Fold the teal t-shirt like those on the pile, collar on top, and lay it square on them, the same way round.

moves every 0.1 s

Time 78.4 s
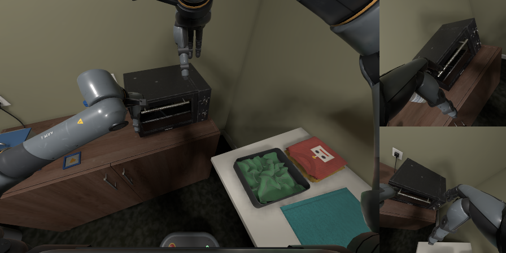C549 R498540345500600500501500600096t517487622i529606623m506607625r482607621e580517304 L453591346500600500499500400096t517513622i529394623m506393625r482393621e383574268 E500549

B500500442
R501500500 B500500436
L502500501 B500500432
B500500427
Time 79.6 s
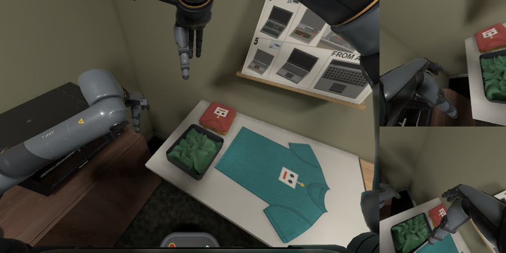C549 R498540345500600500501500600096t517487622i529606623m506607625r482607621e582517302 L453591346500600500499500400096t517513622i529394623m506393625r482393621e384574271 E500549

B500500418
B500500420
B500500423
B500500427
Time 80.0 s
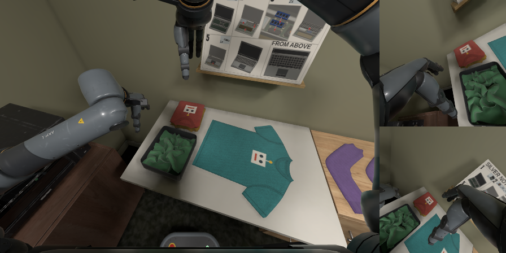C549 R498540345500600500501500600096t517487622i529606623m506607625r482607621e579517304 L453591346500600500499500400096t517513622i529394623m506393625r482393621e382574267 E500549

B500500431
B500500437
L499499499 B500500442
B500500448
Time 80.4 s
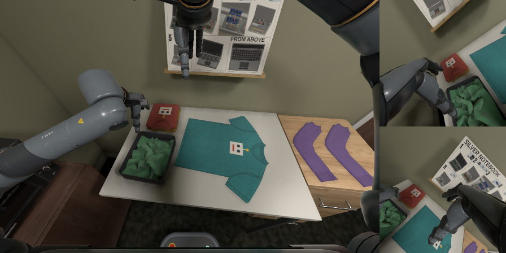C549 R498540345500600500501500600096t517487622i529606623m506607625r482607621e580517304 L453591346500600500499500400096t517513622i529394623m506393625r482393621e383574268 E500549

B500500454
R499500500 B500500460
B500500467
L499500500 B500500474
